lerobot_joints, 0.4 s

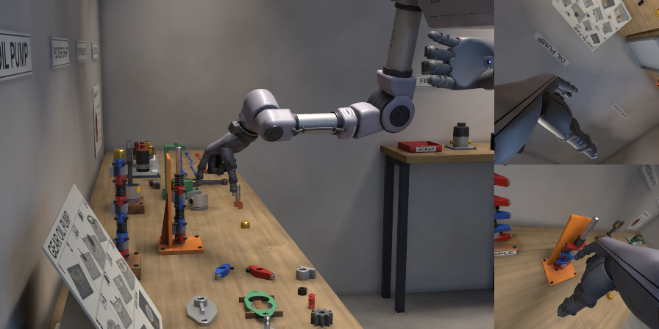R joints -5 14 96 -19 -68 69, 438 -435 176, 11 3 -99, 52 -85 3, 62, tips 15 -6 124, 25 99 126, 5 43 74, -11 40 66, -27 38 59. L joints -50 15 138 -90 -35 3, 294 366 472, 49 86 12, -87 49 6, 96, tips 15 12 123, 26 -105 124, 5 -106 125, -16 -106 122, -40 -102 103. Torso joints 689. Base. Camera 912 1210 504, -31 -94 -16, -95 32 0
{"right_j1.pos": -5.2, "right_j2.pos": 14.3, "right_j3.pos": 96.2, "right_j4.pos": -18.6, "right_j5.pos": -67.9, "right_j6.pos": 68.7, "right_grip.pos": 65, "right_thumb_x.pos": 14.9, "right_thumb_y.pos": -6.1, "right_thumb_z.pos": 124.5, "right_index_x.pos": 25.2, "right_index_y.pos": 98.6, "right_index_z.pos": 125.7, "right_middle_x.pos": 5.0, "right_middle_y.pos": 43.1, "right_middle_z.pos": 73.7, "right_ring_x.pos": -11.3, "right_ring_y.pos": 40.5, "right_ring_z.pos": 65.7, "right_little_x.pos": -27.1, "right_little_y.pos": 37.8, "right_little_z.pos": 59.4, "left_j1.pos": -50.1, "left_j2.pos": 15.0, "left_j3.pos": 138.1, "left_j4.pos": -90.4, "left_j5.pos": -35.2, "left_j6.pos": 2.7, "left_grip.pos": 100, "left_thumb_x.pos": 15.0, "left_thumb_y.pos": 12.0, "left_thumb_z.pos": 123.1, "left_index_x.pos": 25.9, "left_index_y.pos": -105.4, "left_index_z.pos": 124.4, "left_middle_x.pos": 5.0, "left_middle_y.pos": -106.2, "left_middle_z.pos": 125.3, "left_ring_x.pos": -16.1, "left_ring_y.pos": -106.4, "left_ring_z.pos": 121.7, "left_little_x.pos": -39.7, "left_little_y.pos": -102.0, "left_little_z.pos": 103.2, "t1.pos": 688.7, "forward.pos": 0.0, "left.pos": 0.0, "turn_left.pos": 0.0}

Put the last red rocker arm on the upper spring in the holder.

{"right_j1.pos": -8.1, "right_j2.pos": 14.8, "right_j3.pos": 99.1, "right_j4.pos": -6.6, "right_j5.pos": -60.8, "right_j6.pos": 41.7, "right_grip.pos": 65, "right_thumb_x.pos": 15.1, "right_thumb_y.pos": -6.5, "right_thumb_z.pos": 124.5, "right_index_x.pos": 25.5, "right_index_y.pos": 98.8, "right_index_z.pos": 125.7, "right_middle_x.pos": 5.0, "right_middle_y.pos": 43.2, "right_middle_z.pos": 73.8, "right_ring_x.pos": -11.5, "right_ring_y.pos": 40.6, "right_ring_z.pos": 65.7, "right_little_x.pos": -27.3, "right_little_y.pos": 37.7, "right_little_z.pos": 59.4, "left_j1.pos": -50.2, "left_j2.pos": 15.1, "left_j3.pos": 138.2, "left_j4.pos": -90.4, "left_j5.pos": -35.2, "left_j6.pos": 2.7, "left_grip.pos": 100, "left_thumb_x.pos": 15.0, "left_thumb_y.pos": 12.0, "left_thumb_z.pos": 123.1, "left_index_x.pos": 25.9, "left_index_y.pos": -105.4, "left_index_z.pos": 124.4, "left_middle_x.pos": 5.0, "left_middle_y.pos": -106.2, "left_middle_z.pos": 125.3, "left_ring_x.pos": -16.1, "left_ring_y.pos": -106.4, "left_ring_z.pos": 121.7, "left_little_x.pos": -39.7, "left_little_y.pos": -102.0, "left_little_z.pos": 103.2, "t1.pos": 688.7, "forward.pos": 0.0, "left.pos": 0.0, "turn_left.pos": 0.0}
